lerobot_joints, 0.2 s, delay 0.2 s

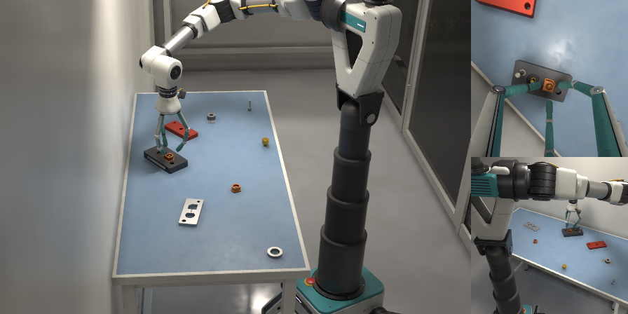R joints 59 64 -79 87 -104 73 114, 495 -374 916, 2 -1 -100, 0 100 -1, 44, tips 0 -29 199, 25 14 200, -25 14 200. Torso joints 527. Base. Camera 1282 1504 2113, -42 -75 -52, -88 48 1
{"j1.pos": 59.3, "j2.pos": 64.0, "j3.pos": -78.6, "j4.pos": 87.2, "j5.pos": -103.8, "j6.pos": 72.5, "j7.pos": 114.1, "grip.pos": 25, "thumb_x.pos": 0.0, "thumb_y.pos": -28.5, "thumb_z.pos": 199.4, "index_x.pos": 24.7, "index_y.pos": 14.5, "index_z.pos": 199.6, "middle_x.pos": -25.0, "middle_y.pos": 14.2, "middle_z.pos": 200.1, "t1.pos": 526.6, "forward.pos": 0.0, "left.pos": 0.0, "turn_left.pos": 0.0}

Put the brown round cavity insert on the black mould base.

{"j1.pos": 61.3, "j2.pos": 67.3, "j3.pos": -78.8, "j4.pos": 102.2, "j5.pos": -112.1, "j6.pos": 72.3, "j7.pos": 111.9, "grip.pos": 26, "thumb_x.pos": 0.0, "thumb_y.pos": -28.6, "thumb_z.pos": 200.1, "index_x.pos": 24.8, "index_y.pos": 14.5, "index_z.pos": 199.5, "middle_x.pos": -24.7, "middle_y.pos": 13.8, "middle_z.pos": 200.0, "t1.pos": 526.6, "forward.pos": 0.0, "left.pos": 0.1, "turn_left.pos": 0.0}
